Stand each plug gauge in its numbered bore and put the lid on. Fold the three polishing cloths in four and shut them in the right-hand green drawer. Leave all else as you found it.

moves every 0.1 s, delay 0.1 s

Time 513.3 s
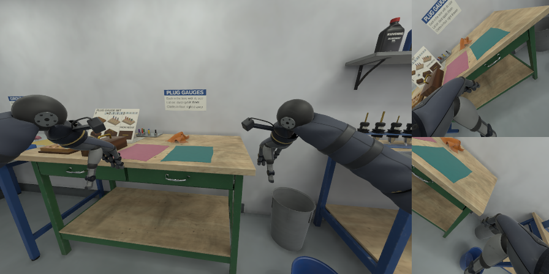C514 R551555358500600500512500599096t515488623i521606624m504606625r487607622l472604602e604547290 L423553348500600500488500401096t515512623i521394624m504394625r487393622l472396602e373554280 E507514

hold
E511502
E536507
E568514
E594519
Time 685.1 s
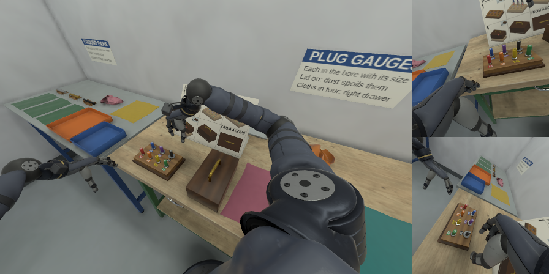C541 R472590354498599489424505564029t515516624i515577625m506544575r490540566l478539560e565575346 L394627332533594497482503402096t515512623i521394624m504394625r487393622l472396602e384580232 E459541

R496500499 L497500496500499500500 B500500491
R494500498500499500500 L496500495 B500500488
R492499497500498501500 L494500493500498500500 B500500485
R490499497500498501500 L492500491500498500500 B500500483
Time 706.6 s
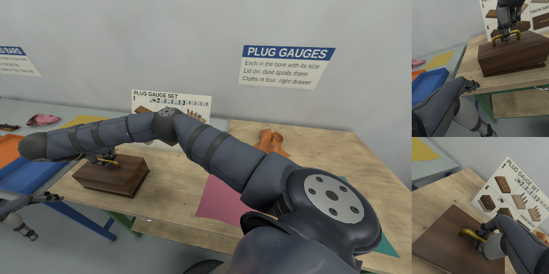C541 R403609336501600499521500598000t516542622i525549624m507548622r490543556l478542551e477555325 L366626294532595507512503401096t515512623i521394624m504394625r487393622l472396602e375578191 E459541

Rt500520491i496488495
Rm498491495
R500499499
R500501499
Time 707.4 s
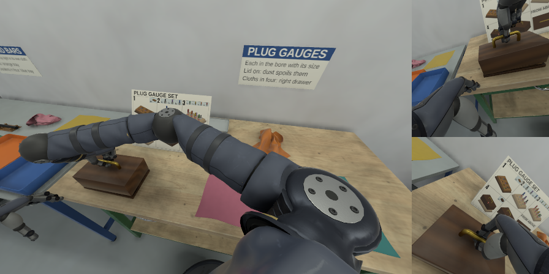C541 R403610335501600499521500598000t516542623i524551626m507546622r490543556l478542551e477555325 L366627294532595507512503401096t515512623i521394624m504394625r487393622l472396602e375578191 E459541

R500502499i496484493e500498499
R501502500t499523490i497483492m498492496e499500500
R501503500t503525488i501484493
R501504500
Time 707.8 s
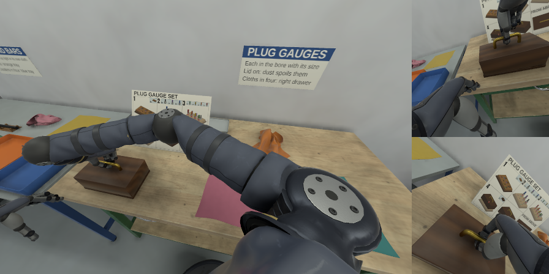C541 R403611335501600499521500598000t515541623i520550625m506546622r490543556l478542551e477555325 L366627294532595507512503401096t515512623i521394624m504394625r487393622l472396602e375578191 E459541

R500505500
R500505500
R500505500i498484493
R500506500t504523489
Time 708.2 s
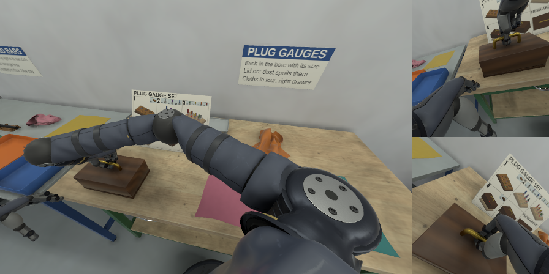C541 R403612335501600500521500598000t515543622i521550625m504545622r490543556l478542551e476556325 L366626294532595507512503401096t515512623i521394624m504394625r487393622l472396602e375578191 E459541

R500507500
hold
Ri496484493
Rt504523489
hold
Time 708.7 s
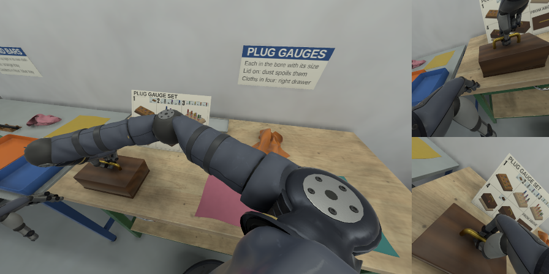C541 R403612336500600500522500598000t516543622i523549625m505544622r490543556l478542551e476556325 L366626294532595507512503401096t515512623i521394624m504394625r487393622l472396602e375578191 E459541

Rt505524488
hold
R500506499
R500505499t506524488
R500503499
R500501499i496484492
R500500499
R499498499i496483491
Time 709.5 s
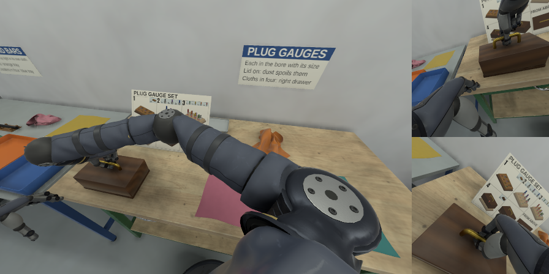C541 R403612335501600499521501598000t516543622i524549625m505543621r490543556l478542551e477556325 L366626294532595507512503401096t515512623i521394624m504394625r487393622l472396602e375578191 E459541

R499497500i493482491
R499495500t505523489
R500494500t506522489
R501494500i493480490
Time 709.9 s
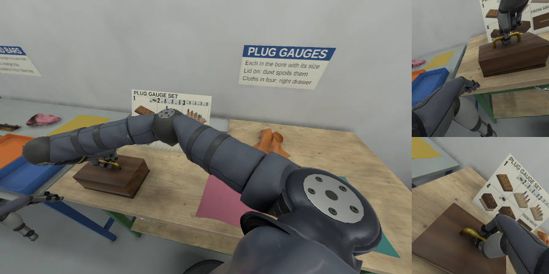C542 R403611335501600499521500598000t517545622i525550625m505541620r490543556l478542551e477556325 L366627294532595506512503401096t515512623i521394624m504394625r487393622l472396602e375578191 E459541

R501494499t506522489
R500495500
R500496500
Rt507522489
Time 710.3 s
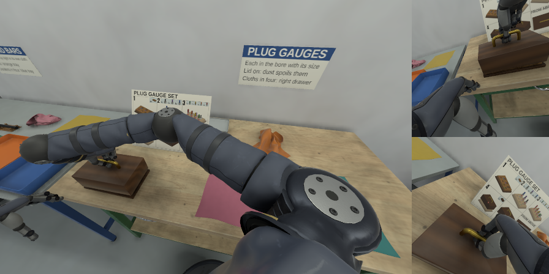C541 R403610335501600499521500598000t517545622i524550626m505541620r490543556l478542551e477555325 L366626294532595507512503401096t515512623i521394624m504394625r487393622l472396602e375578191 E459541

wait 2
Ri493479489
hold
R501500500t508522489
hold
R500499500i493479489
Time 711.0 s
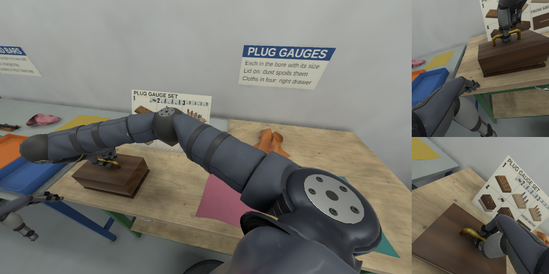C541 R403610335501600499521500598000t517544622i524550625m505541620r490543556l478542551e477555325 L366627294532595507512503401096t515512623i521394624m504394625r487393622l472396602e375578191 E459541

hold
Rt509522489
Ri493478489
R501500500
R501502500
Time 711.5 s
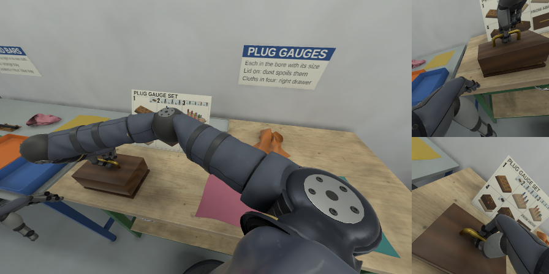C541 R403610335501600499521500598000t518544622i524550626m505540620r490543556l478542551e477555325 L366627294532595507512503401096t515512623i521394624m504394625r487393622l472396602e375578191 E459541

R501504500t509523488
R500504500
R500503500t510523488
R501503499
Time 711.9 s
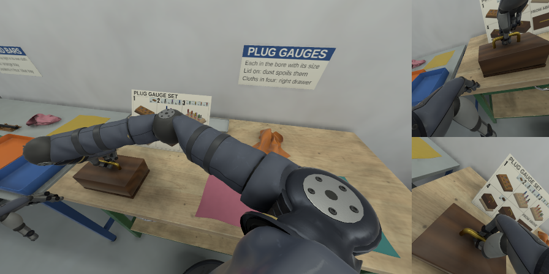C541 R403612335501600499521500598000t518544622i524550626m505540620r490543556l478542551e477556325 L366627294532595507512503401096t515512623i521394624m504394625r487393622l472396602e375578191 E459541

R501504499
R501506500i493477488
R500508499
R500510499t510523488
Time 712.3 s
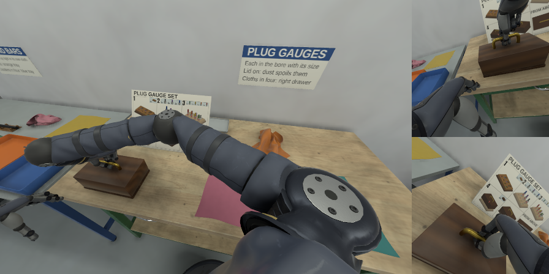C541 R403612336500600500521500598000t518544622i524550626m505540619r490543556l478542551e476557325 L366626294532595507512503401096t515512623i521394624m504394625r487393622l472396602e375578191 E459541

R500512499
R500514499
R500516499t501523489i495484493
R500517499
hold
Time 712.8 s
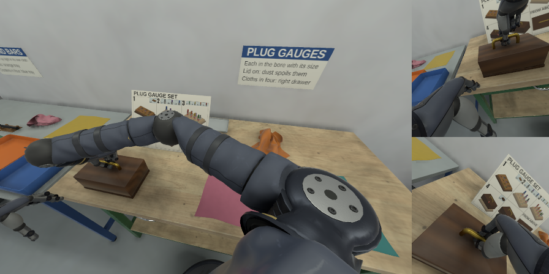C541 R402613336500600501522499598000t517544622i524550626m505540619r490543556l478542551e476557325 L366626294532595507512503401096t515512623i521394624m504394625r487393622l472396602e374578192 E459541

R500517499
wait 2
R500514499
R500512499
R500508499
R500505499
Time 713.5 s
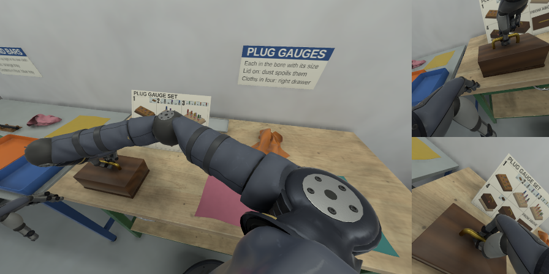C541 R402612336500600501522499598000t516544622i524549625m505540619r490543556l478542551e476557325 L366626294532595507512503401096t515512623i521394624m504394625r487393622l472396602e375578191 E459541

R500502499
R500500499
hold
hold
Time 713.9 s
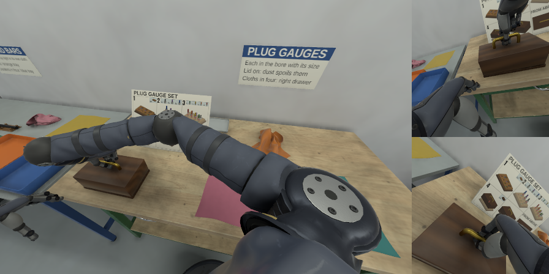C541 R403612335501600499522500598000t516544622i524550626m505540619r490543556l478542551e476557325 L366626294532595507512503401096t515512623i521394624m504394625r487393622l472396602e375578191 E459541

Rt501512495i497492497m500499499
Rt500499500i499500500m500499500
Rt500498500i500501500m500502500
Rt500497500i500503500m500503500
Rt500497500i500504500m500505500
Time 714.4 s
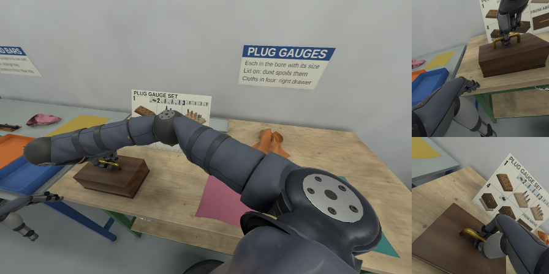C541 R403612335501600499521500598000t517542623i524551626m505540619r490543556l478542551e477557325 L366626294532595507512503401096t515512623i521394624m504394625r487393622l472396602e375578191 E459541

Rt499491501i501511499m499514503r500499502l500499501
Rt498477502i500523498m499525506r500496504l501498505
Rt498475502i500530496m500528506r500499505l500499504
Rt499484501i500524496m501521503r500499503l501498504
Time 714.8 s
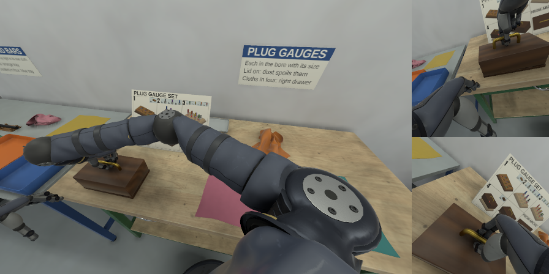C541 R403612335501600499521501598008t516533623i524559626m504553622r490542558l478541552e477557325 L366626294532595507512503401096t515512623i521394624m504394625r487393622l472396602e375578191 E459541

Rt500494500i499509500m502512501r500501505l501499504
Ri500498502m501507500l501499504
Ri500495503m501505501l500501503
Rr500500502l500500502
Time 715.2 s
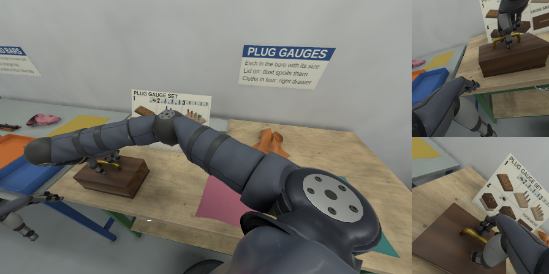C541 R403612335501600499521500598045t515517624i524580624m506574625r490541563l479539558e477557325 L366626294532595507512503401096t515512623i521394624m504394625r487393622l472396602e375578191 E459541

Rm501501500
Ri500498500r500499501
Rr500499501
Ri500498500
hold
Ri500498500
R500499500 L500499500
R500496500 L500497499
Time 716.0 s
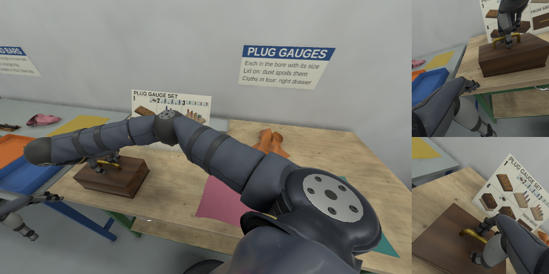C541 R403612335501600500521500598044t515517624i524576625m507577625r490540566l479539560e477557325 L366626294532595507512503401096t515512623i521394624m504394625r487393622l472396602e375578191 E459541

R500489500 L501492497
R501481500i500501500e500486501 L501487495e499497497
R501475500 L501481493e499492492
R501473500 L502477492
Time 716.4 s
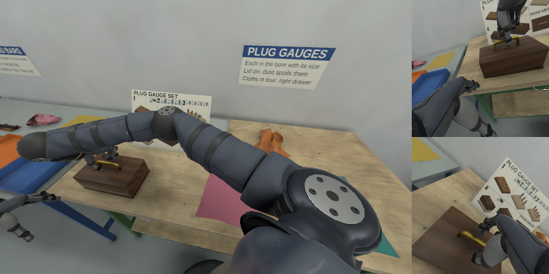C541 R403607335501600499521500598044t515517624i524576625m507577625r490540566l479539560e477554325 L366623292532595506512503401096t515512623i521394624m504394625r487393622l472396602e375577189 E459541

R503473499 L502472490
R506474500500499500500 L502468487
R511478500500496500500 L503467485500499500500
R517483500500491500500e520486518 L504470484499497501500
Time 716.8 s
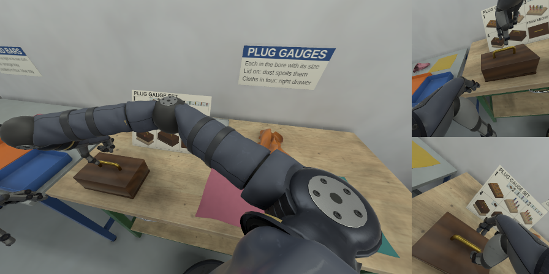C541 R405596335501600500520500598044t515517624i524576625m507577625r490540566l479539560e478548326 L367611287532595507512503401096t515512623i521394624m504394625r487393622l472396602e374573185 E459541

R524487499500487500500e527485523 L505474484498495503500
R531490499500485500500e535487527 L505478485498491505500
R535491499500484500500e538487526 L506481485497489505500
R535491499500483500500e541482523 L506482484496488505500
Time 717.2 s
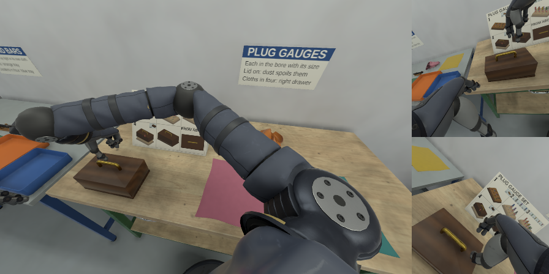C541 R416591335500600500501500600044t515517624i524576625m507577625r490540566l479539560e489542335 L368600281526596508523502403096t515512623i521394624m504394625r487393622l472396602e375567177 E459541

R535491499499483499500t500499500i500501500e542483520 L506482483496488506500
R535491499499483499500e542489518 L505482482497488506500
R535492499500484500500 L506483482497488506500
R535491499500484500500 L506483482496488506500
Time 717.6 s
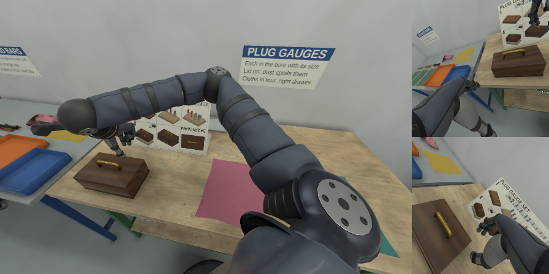C541 R431587334500600500475500597045t515517624i524577625m507577625r490540566l479539560e507536344 L370592273516598507540500408096t515512623i521394624m504394625r487393622l472396602e376562170 E459541

R535491499499483500500m499501500 L506482482496489506500
R534491499499483500500 L506482482496489505500
R534492499500484500500 L506484483497489505500
R532492499500485500500 L505486485497490505500
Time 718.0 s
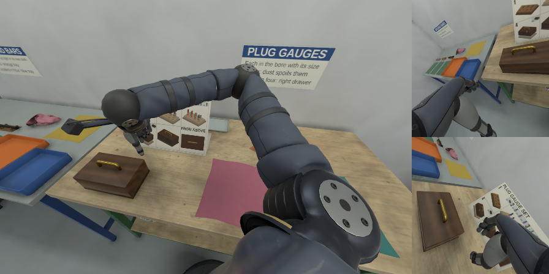C541 R445583334500600500452500588046t515517624i524577625m506578625r490540566l479539560e527536350 L372585265507600504555499417096t515512623i521394624m504394625r487393622l472396602e378558165 E459541

R528493499500486499500 L504488488497492504500
R523494499500489499500 L503490490498494503500
R517496500500492500500 L502494493498496502500
R511498500499495500500 L501496495498497501500
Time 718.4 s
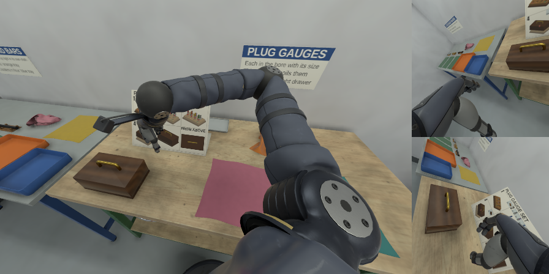C541 R457580333500600501437499578046t515517624i524577625m506578625r490540566l479539560e543537351 L374580260501600501564500423096t515512623i521394624m504394625r487393622l472396602e378556164 E459541

R506499500499497500500 L501498498
Re504498499
L500500500500500500500
hold
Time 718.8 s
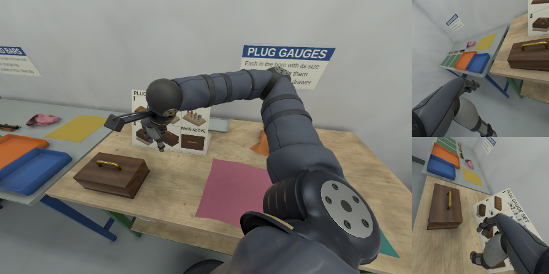C541 R459580333500600500434500575046t515517624i524577625m506578625r490540566l479539560e548538351 L374579259500600500566500425096t515512623i521394624m504394625r487393622l472396602e378556164 E459541

hold
B497500500
B490500500
B479500500
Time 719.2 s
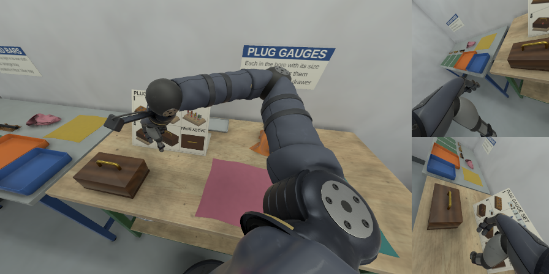C542 R459580333500600500434500575046t515517624i524577625m506578625r490540566l479539560e549537350 L374580259500600500566500425096t515512623i521394624m504394625r487393622l472396602e378556164 E459541

B468500500
R503497496501500500500 B458500500
B449500500
B442500500
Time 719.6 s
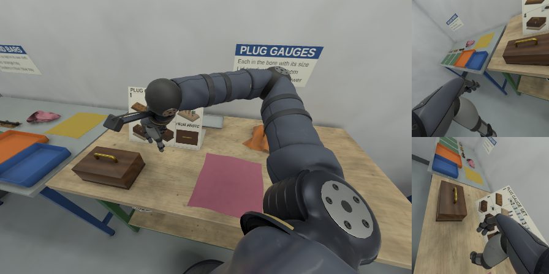C542 R459580333500600500434500575046t515517624i524577625m506578625r490540566l479539560e547537352 L374580259501600500566499425096t515512623i521394624m504394625r487393622l472396602e376556166 E459541

B437500500
B434500500
B432500500
B433500500
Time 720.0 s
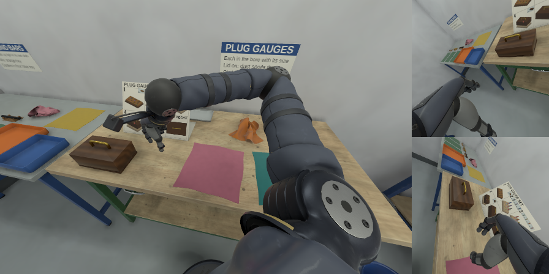C541 R459580333500600500434500575046t515517624i524577625m506578625r490540566l479539560e546537353 L374580259500600500566500425096t515512623i521394624m504394625r487393622l472396602e376556167 E459541

B436500500
B441500500
B447500500
B455500500
